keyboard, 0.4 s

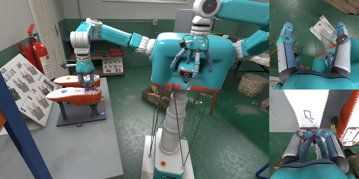R -223 344 621, -1 100 0, 51 1 86, 5, tips 0 -9 122, 10 0 122, 0 9 122, -8 0 122. L 229 209 532, 0 100 0, -99 0 16, 126, tips 0 73 123, 73 0 123, 0 -73 123, -73 0 123. Base. Camera 535, 1 51 86, 100 -2 0

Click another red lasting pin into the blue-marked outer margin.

R> f4 x5 ring -1 -1 1
